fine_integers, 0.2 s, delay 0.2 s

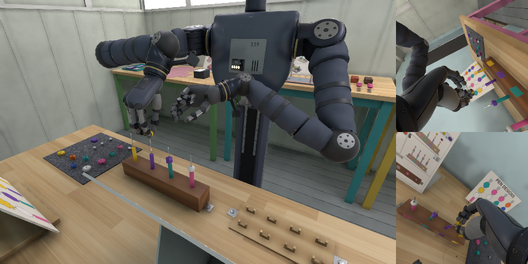R 509 -137 164, 0 -1 -100, 99 -13 0, 6, tips 16 34 124, 23 56 125, 6 55 125, -10 42 56, -22 42 51. L 408 -97 169, 96 -11 -26, 12 99 0, 28, tips 15 -25 124, 24 -69 126, 6 -68 125, -10 -40 66, -21 -39 60. Base. Camera 885 204 407, -79 -41 -46, -45 89 -3
50881,-13741,16387,23559,20718,-99,630,1562,3434,12420,2326,5602,12516,646,5526,12491,-963,4209,5579,-2183,4167,5071,40821,-9741,16859,1113,18313,-817,2810,1473,-2539,12407,2403,-6867,12566,630,-6830,12545,-981,-4036,6588,-2140,-3864,5981,0,0,0

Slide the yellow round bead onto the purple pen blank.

51054,-13864,15580,23601,20757,9,0,1603,4319,12122,2219,5122,12352,631,5151,12314,-976,4190,5634,-2150,4169,5062,40829,-9738,16864,1114,18311,-816,2814,1482,-2489,12400,2400,-6873,12564,628,-6836,12542,-984,-4042,6562,-2120,-3861,5991,2,0,2
